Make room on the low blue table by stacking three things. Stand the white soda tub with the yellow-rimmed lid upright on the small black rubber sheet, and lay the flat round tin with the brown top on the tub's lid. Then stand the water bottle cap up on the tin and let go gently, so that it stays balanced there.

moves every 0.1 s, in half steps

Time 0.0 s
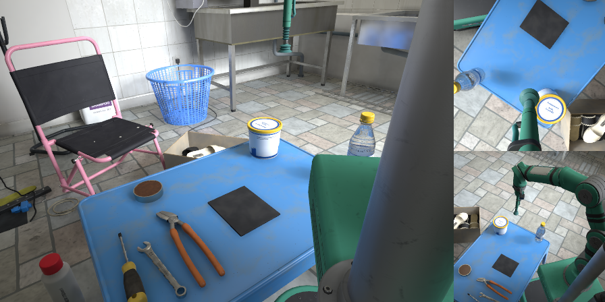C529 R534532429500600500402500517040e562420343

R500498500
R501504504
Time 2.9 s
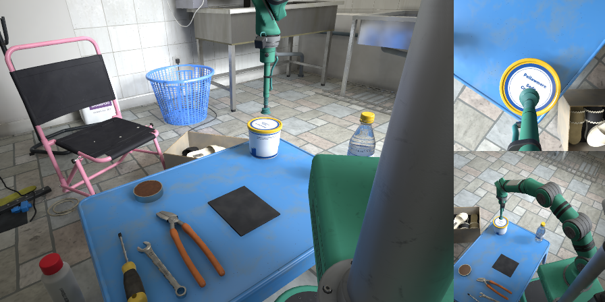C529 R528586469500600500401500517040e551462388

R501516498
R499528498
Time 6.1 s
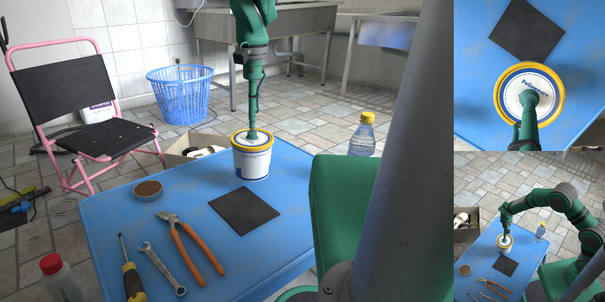C529 R513585418500600501402500517000e545439359

R474502407
R476508412
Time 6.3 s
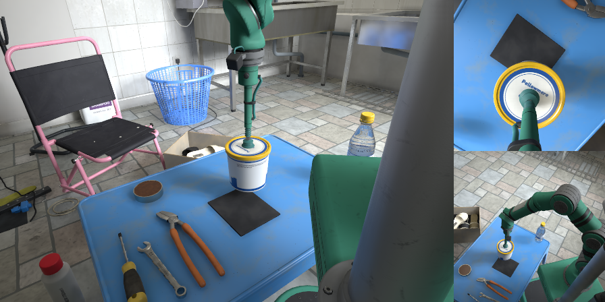C529 R510586408500600501402500517000e544436354

R482514428
R486520448
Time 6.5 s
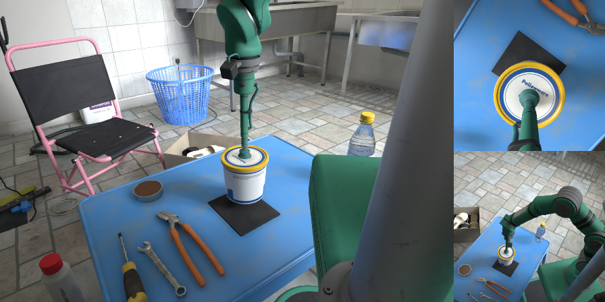C529 R508588399500600501401500517000e542436350

R492522471
R497516491
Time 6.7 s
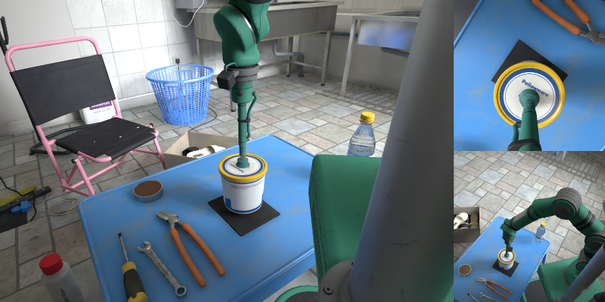C529 R507591395500600501401500517000e541437350

R500506500
hold
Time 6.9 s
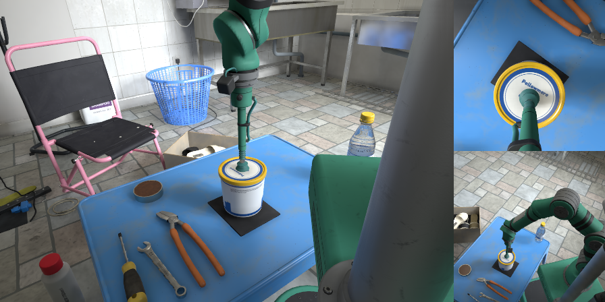C529 R507592395500600500401500517000e540437351

hold
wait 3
R499496502
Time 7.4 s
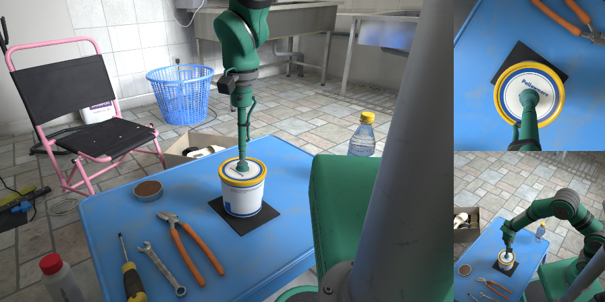C529 R507592395500600500401500517000e540437351

hold
hold
hold
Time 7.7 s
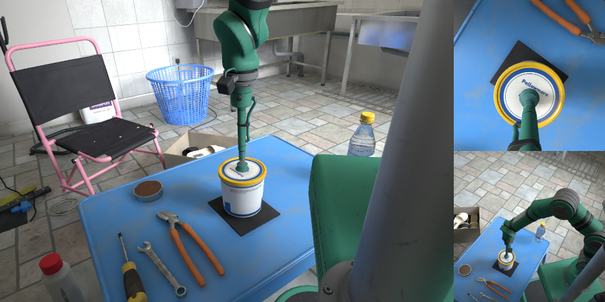C529 R506593396500600500401500517000e540438351

R502498501
R502502499
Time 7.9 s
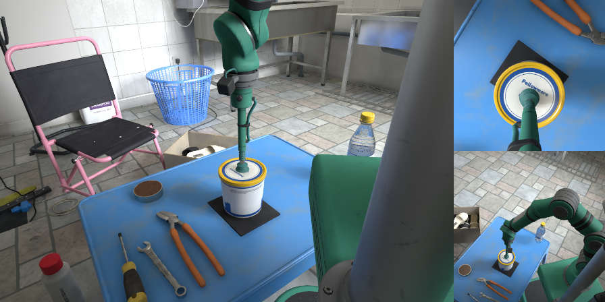C529 R507593396500600500401500517000e540438351

R501504498
R500502500
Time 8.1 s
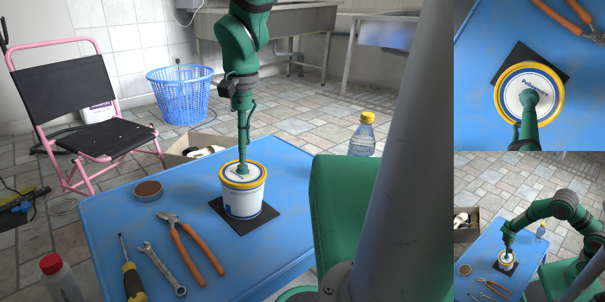C529 R507594395500600500401500517000e540438351

R499502502
R500502500
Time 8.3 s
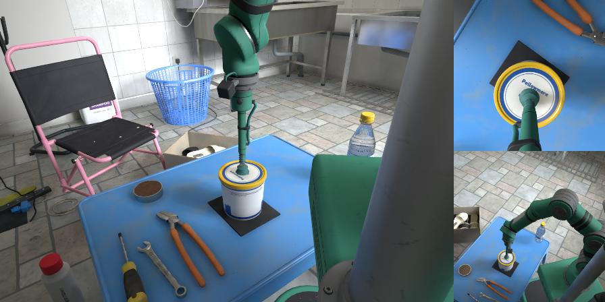C529 R507594395500600500402500517000e540439352

R500494500
hold
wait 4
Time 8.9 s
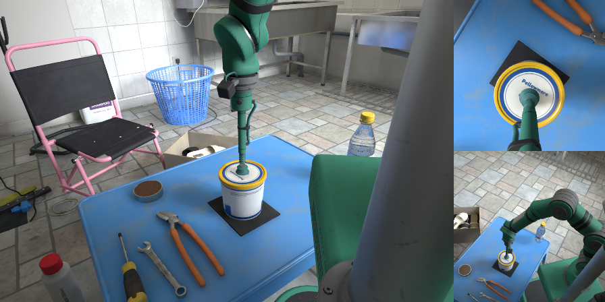C529 R507594395500600500401500517000e540439352

R500500500500500500530
hold
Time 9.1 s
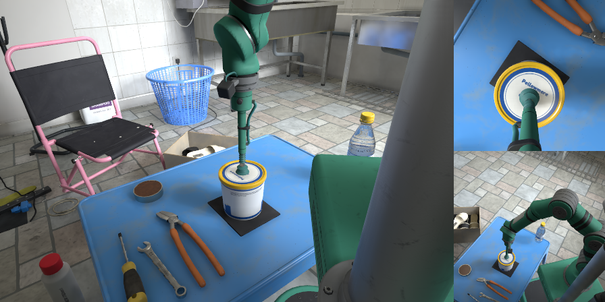C529 R507594395500600500401500517000e540439352

hold
hold
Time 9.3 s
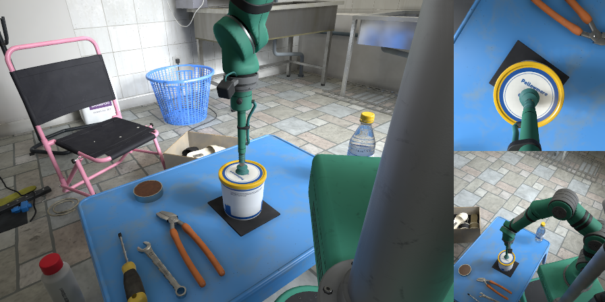C529 R506594396500600500401500517040e540439352

hold
hold
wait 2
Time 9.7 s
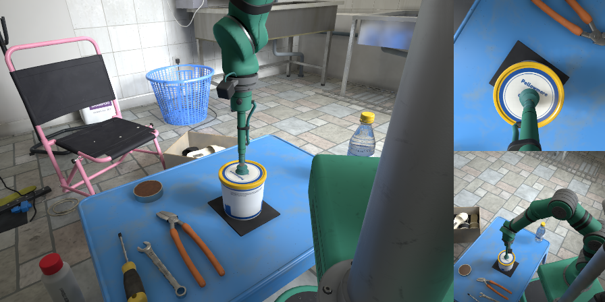C529 R506595395500600500401500517040e540439352

hold
hold
R502498499
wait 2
R500486500
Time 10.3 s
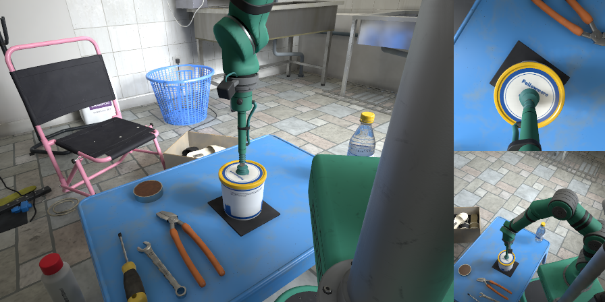C529 R507594395500600500401500517040e540439352

R494474500
R471474508
